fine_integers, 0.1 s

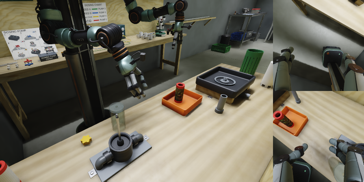R 561 -263 161, 49 12 -87, 25 -97 0, 57, tips 0 -38 145, 12 37 147, -12 37 147. L 517 334 204, 0 0 -100, 0 -100 0, 126, tips 0 75 145, 12 -74 147, -12 -74 147. Base. Camera 795 -697 455, -44 73 -52, 86 50 -3
56099,-26267,16122,-29501,-3723,-7930,5703,0,-3750,14532,1151,3656,14668,-1152,3668,14670,51658,33420,20427,31402,4,-45,12610,0,7514,14544,1152,-7409,14653,-1152,-7409,14653,0,0,0

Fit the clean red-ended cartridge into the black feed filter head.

53380,-32224,16010,-30172,-945,-8086,5733,0,-3769,14533,1152,3645,14669,-1151,3656,14673,51643,33393,20447,31412,3,-22,12610,0,7515,14544,1151,-7410,14652,-1152,-7410,14652,15,-26,-1
